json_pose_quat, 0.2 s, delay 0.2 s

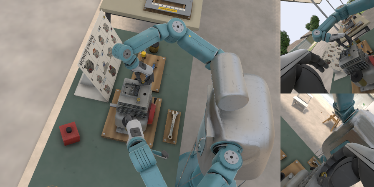R 477 -136 1017, 0 0 -100, -100 -8 0, 10, tips 15 34 124, 21 59 126, 5 60 125. L 479 211 1127, 13 -32 -94, -35 87 -34, 82, tips 15 2 125, 21 -96 126, 4 -96 125. Base. Camera 459 779 2169, 1 -59 -81, -99 -14 9
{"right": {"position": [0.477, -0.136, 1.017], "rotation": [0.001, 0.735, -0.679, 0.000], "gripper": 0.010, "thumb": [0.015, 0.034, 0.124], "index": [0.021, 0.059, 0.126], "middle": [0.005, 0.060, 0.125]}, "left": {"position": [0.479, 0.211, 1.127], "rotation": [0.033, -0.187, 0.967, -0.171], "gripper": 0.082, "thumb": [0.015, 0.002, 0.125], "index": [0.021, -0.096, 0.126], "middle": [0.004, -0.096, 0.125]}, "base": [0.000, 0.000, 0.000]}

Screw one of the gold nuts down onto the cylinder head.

{"right": {"position": [0.477, -0.136, 1.016], "rotation": [-0.003, 0.576, -0.818, 0.002], "gripper": 0.000, "thumb": [0.016, 0.041, 0.123], "index": [0.021, 0.053, 0.124], "middle": [0.005, 0.057, 0.125]}}
